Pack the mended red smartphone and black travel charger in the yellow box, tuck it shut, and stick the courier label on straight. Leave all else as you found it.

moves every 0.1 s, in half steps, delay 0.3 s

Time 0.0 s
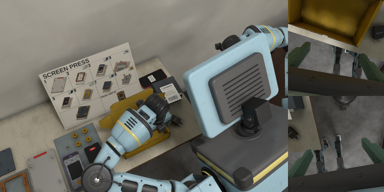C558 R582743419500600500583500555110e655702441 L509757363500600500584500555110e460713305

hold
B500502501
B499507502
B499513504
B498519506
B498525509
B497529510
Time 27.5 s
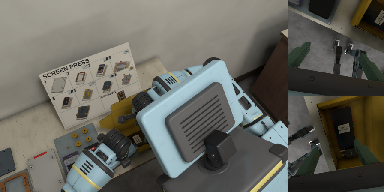C558 R495760364494600497455500589077e565710404 L476757328500600500579501561110e432714266

B475532475
B474534473
B474535472
B474534473
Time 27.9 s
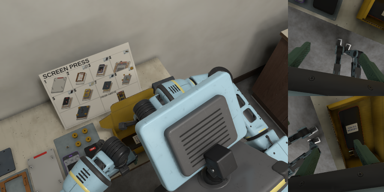C558 R496759354494600497461500592077e569710390 L475757320500600500583500556110e427714261

B476531475
B478528477
B482523481
B486518486
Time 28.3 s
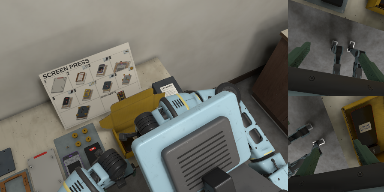C558 R497759342494600498469500595077e572710373 L473757310500600500587500549110e421714256

B492511491
B497504496
hold
hold
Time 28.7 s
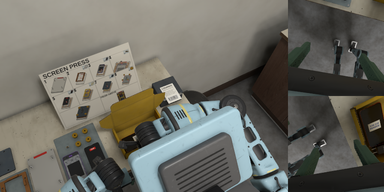C558 R497759336494600498473500596077e574710363 L472757304500600500589500545110e417714253

hold
hold
hold
hold
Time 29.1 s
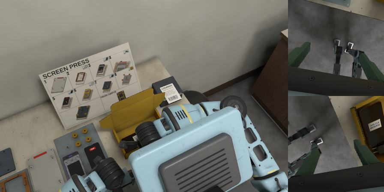C558 R498759336494600498473500596077e574710363 L472757305500600500589500545110e417714253

R507496515499500502460 L496498511503508499460
R515488534499498502460 L491494524505516498460
R526480561499496504466 L484490543510526497460
R534472584497496507500 L477488560512538496460
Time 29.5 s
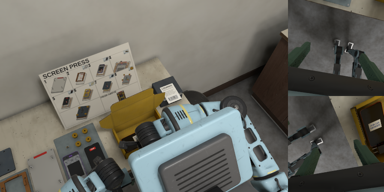C558 R498759337493600498473500596069e575710363 L472757306500600501590500543107e417714253

R543466596496496509500 L476486568514544497460
R544464598497496507500e564502518 L475484572517546496471
R543462600497496507500e560496512 L472484573517548496500e504504517
R543458600496496509500e554500510 L473484571517548496500
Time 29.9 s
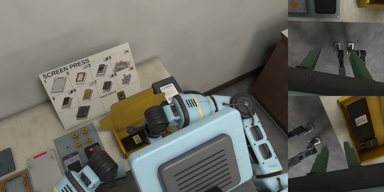C558 R505753354488599496470501596035e587712368 L468755317504600508598495518050e417716255

R543458600496494511500e548504508 L475484572517546496500
R541460599495492513500e536502505 L475484572517546496500
R536466602494492515500 L475484572517548496500
R531474604493490519500 L475482570517548496500
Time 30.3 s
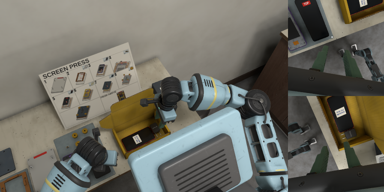C558 R515744376482598492467501594035e598712370 L462751333513598517598491482035e418718260

R523494603491488522500 L475484570517548496500
R513508595493488525500 L475484572517548496500
R504516572494490521500 L473482571517548496500
R499516547496492516500 L474482567517546496500e529500552
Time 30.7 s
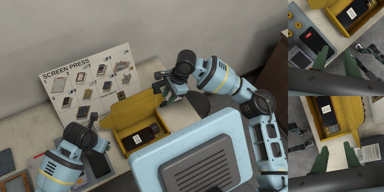C558 R522739398469594485460502591035e602715371 L457747349524595521585491447035e421720268

R498510523 L476482564517544496500e535494554
L479484561516542498500e542490559
R498500499500500500500 L484488547511532498500e540490547
L490492531509520499500
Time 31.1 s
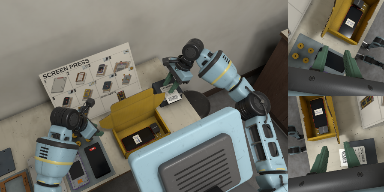C558 R523742410460589479454500589035e599719372 L451744364535591522561495421035e427721280

L495496513504510500500
hold
hold
hold
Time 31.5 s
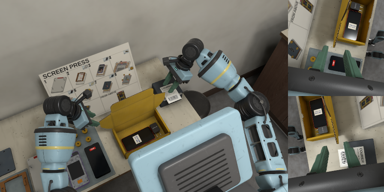C558 R523742410460589479454500589035e599719372 L448742371541589520546499411035e434719288

R496510499 L504508501
R493518497 L507518503
R487530495e504508501 L511532504
R484536492 L514540508
R484538492 L516540508
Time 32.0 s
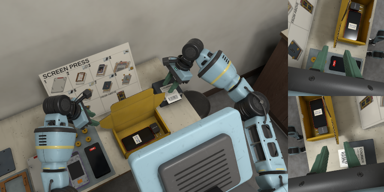C558 R522743409460589479454500589035e599720372 L449743371541589521546500411035e433720288

R487534495 L514534508
R491522496 L510524506
R493514495 L507514503
hold
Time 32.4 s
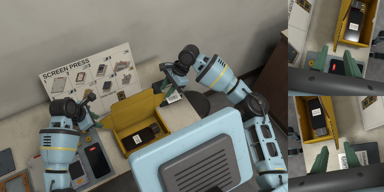C558 R519751408460589479454500589035e599723373 L452751372541589521546500411035e433725288

L500502500
hold
hold
R500500500500500500465 L500500500500500500465
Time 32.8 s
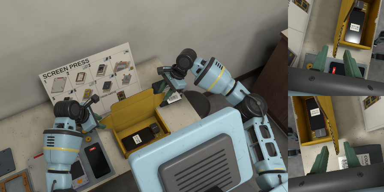C558 R518754407460589479454500589035e599724373 L453754373541589521546500411035e433726288

hold
hold
hold
hold
R500500500
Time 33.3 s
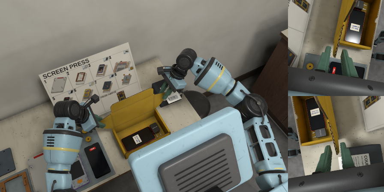C558 R518754407460589479454500589006e599724373 L453754373541589521546500411009e433726288

hold
R501500498500506500500 L501500496500494500500
R502500494500512500500 L504500495500488500500
R504500491500522500500 L505500491502480501500
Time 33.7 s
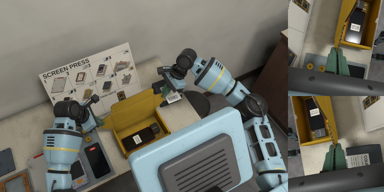C558 R518754407459589479454500589002e599724373 L453754373540589521546500411002e433726288

R505500487500530500500 L506500490502472501500
R506500485500534500500 L509500488502466501500
R504500484500534500500 L511500489500464500500
R503500486500536500500e535490498 L511502489500464500500e483494472
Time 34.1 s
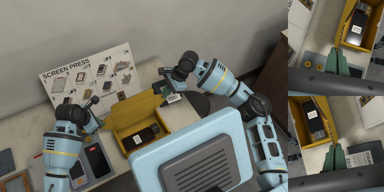C558 R518754406456589487468499595002e606725374 L454754371536589528559501419002e429727283

R501502485500536500500 L511502489502464501500e484490470
R501502485500536500500 L510502491502464501500
R499502485500538500500 L512502492500464500500
R499502485500538500500 L512502492500464500500
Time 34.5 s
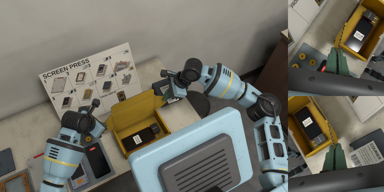C558 R519754402453588500495498600002e614723373 L457754369527588538578503438002e424726276

R499502485500536500500 L513502494500462500500
R497502486500536500500 L513502494500462500500
R497502486499536502500 L513504494500464500500
R497502486499536502500e498496499 L512504496501464498500e504484501
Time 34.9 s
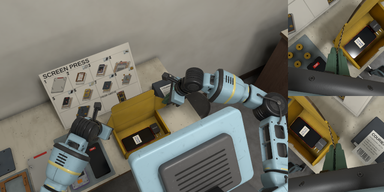C558 R519754399454588514522497597002e617722373 L459754367516588545592503462002e423724273

R496504488499536502500e490486498 L512504496501464498500
R494504487499538502500e488482498 L514504497500462500500
R494504489499538502500e484482498 L513504499501462498500
R494504489499536502500 L513504499501464498500
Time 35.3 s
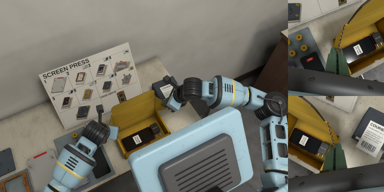C558 R518754396457586527548497588002e617719372 L462754366503587550599503488002e423722273

R492504488499536502500 L513504499503464499500
R492506486502536505500 L513506499506464500500
R495508485506534507500 L514508497508466501500
R496510483509532510500 L513512494512466502500
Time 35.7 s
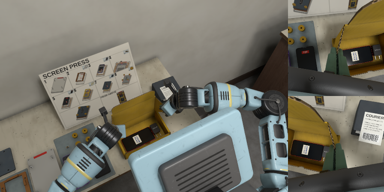C558 R517754393464585538570498571002e613716372 L466754366490585551599502516002e426719277

R498512484511530511500 L514514492516468504500
R500516483514528514500 L514516490519472505500
R500518483518524515500e489500500 L513518488523476507500
R505522482521518517500 L511522487524482509500e505510510
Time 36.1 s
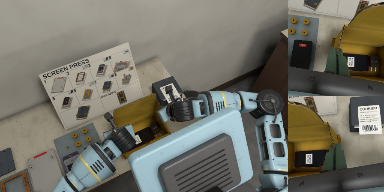C558 R515755390469579553585499552002e609715372 L469756365475579556592501540002e428719280

R506524483523512517500 L508524484525488512500e502510507
R508526484526508516500 L506528483527492513500e500516506
R510528485528506517500 L506530483528494515500
R510530485528504517500 L504532484530496516500
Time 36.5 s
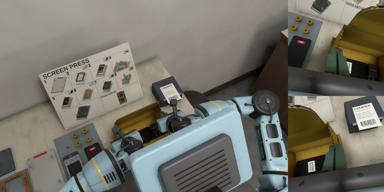C558 R516759386467563570591502541002e607716372 L472759362462563567586497551002e429721282

R511530487528502515500 L503532486528498515500
R509530488528502515500 L502532488528498517500
R507528492525502514500e481530504 L502530490527496514500
R507522494519502512500 L501524492519496512500
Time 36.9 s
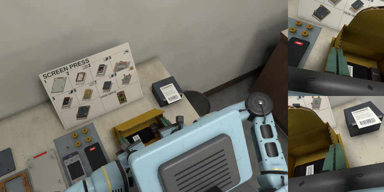C558 R517765382461540583591505540002e604723373 L474765359456540580586494551002e429728284

R506516496512502507500 L498516495512498507500e511512511
L497510497e505502504
hold
R502504501
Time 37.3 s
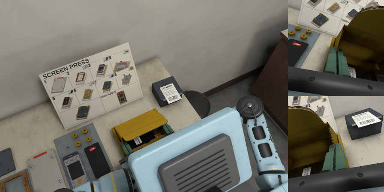C558 R518769380459523588591506541002e600729374 L475770357453523585587493550002e431733287

hold
R502504501497500501538
hold
hold
hold
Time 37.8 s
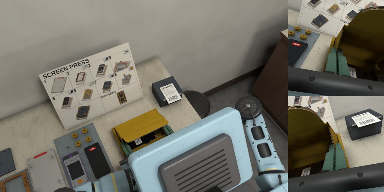C558 R518769380459522588591506541002e600729374 L475770357453522586587493549002e432733287

L498504499497498501500
hold
hold
R502498494
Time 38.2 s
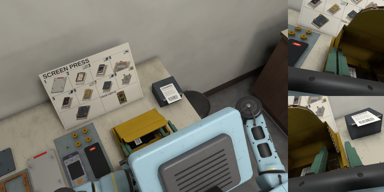C558 R519770380458522588591507541040e600729374 L475770357452522585586493550002e432733288

R508496486
R513492473
R516490463501498498500
R512492468502488488500
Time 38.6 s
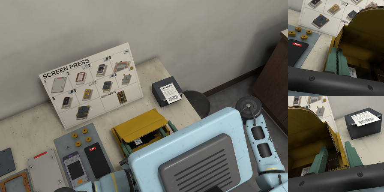C558 R519769379458523588591507541040e600730374 L475770357452522585586493550002e432733288

R505496482503476475500e532462501
R503494493503468469500e548450497
R501492496503464469500e560446493
R503490499503462469500e567444487
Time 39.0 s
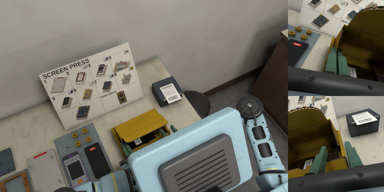C558 R522768373453525584587498549040e603726374 L475770357452522585586493550002e432733288

R504490501502462467500
R505486504502464467500
R507484505504464467500e573476483
R508482507504462467500e575490482
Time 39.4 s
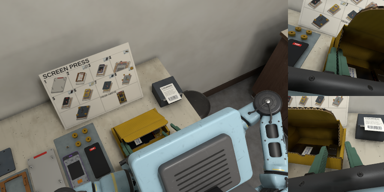C558 R522766372439537570567478571040e616715371 L475770357452521585586493550002e432734288

R509482510502462467500e567492481
R510476512502464467500e555492480
R510472514504464467500e544484480
R511468515504462467500e533482481
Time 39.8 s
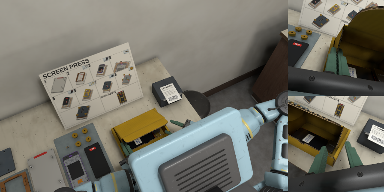C558 R524762374433551553538462585040e632711367 L475770357452521585586493550002e432733288

R513464518503464469500e522472481
R512454524503466469500e511466483
R510442530503466469500e498480493
R501430530502472477500e487500506
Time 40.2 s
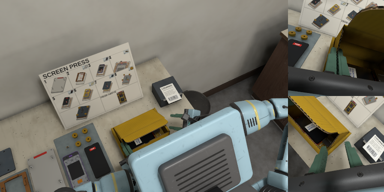C558 R527755378434566537504455589040e639706363 L475770357452521585586493550002e432733288

R489422528501482485500e473510515
R466428517499496497500e455512522
R441440503499508508500e443500519
R422466485501512509500e433484513
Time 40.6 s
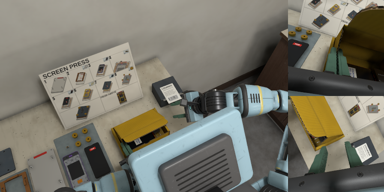C558 R527740384440576526480454587040e637705363 L475770357452522585586493550002e432733288

R416490468500508506500e424476508
R416510457501498498500e419476503
R420524452502488490500
R432536448503478482500
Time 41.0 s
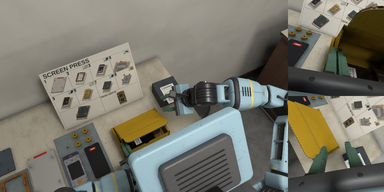C558 R512732382438573529487454588040e622703366 L475770357452521585586493550002e432733288

R446540450503470475500
R471536459502474477500
R492534469501484485500
R506530479502492494500
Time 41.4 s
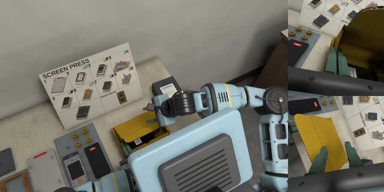C558 R497738371444580521468456584040e604701367 L475770357452521585586493550002e432733288

R509528482e506500500
R508530484
R508534486 L497502501
R505538491499500497500
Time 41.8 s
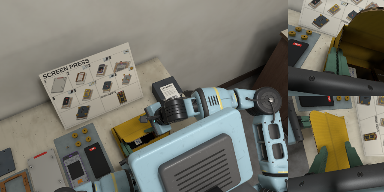C558 R497745365448584518459457580040e602701367 L475770357452521585586493550002e432733288

R501540498
R499540504
R496536509
R496528511
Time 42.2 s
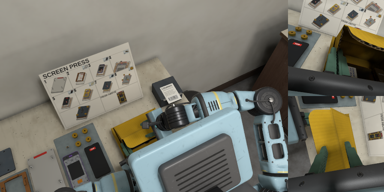C558 R498751363449584518459457580040e602704368 L475770357452521585586494550002e432734288

R496520509
hold
hold
R502500501
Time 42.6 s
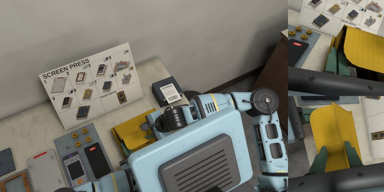C558 R497756365449584517458458581040e601706369 L475770357452522585586494550002e432733287

R504492495
R505486493e504486495
R505484493e504486495
R503488497e503490497
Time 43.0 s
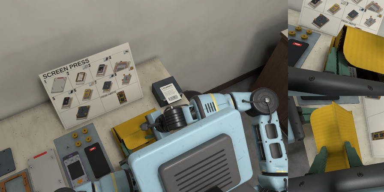C558 R497755364449584517458458581040e601706369 L475770357452522585586494550002e432733287

hold
hold
hold
L500502500500498500540
